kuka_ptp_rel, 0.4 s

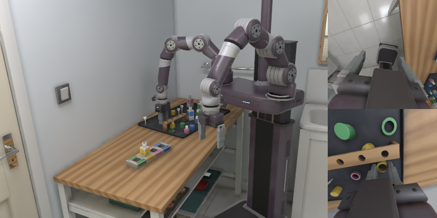R joints 57 44 36 88 1 11 -162, 261 -494 45, 1 -1 -100, 97 25 0, 33. L joints -2 34 15 94 0 37 2, 482 171 212, 0 0 -100, 0 -100 0, 94. Torso joints 798. Base. Camera 1270 996 742, -53 -78 -32, -81 58 -5

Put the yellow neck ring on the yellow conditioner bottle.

R: PTP_REL {A1 -9.52, A2 -11.07, A3 -1.54, A4 7.63, A5 0.30, A6 4.99, A7 24.89}
R: GRIP(27.1)
L: PTP_REL {A1 -0.06, A2 0.15, A3 -0.06, A4 -0.18, A5 -0.04, A6 0.13, A7 0.09}
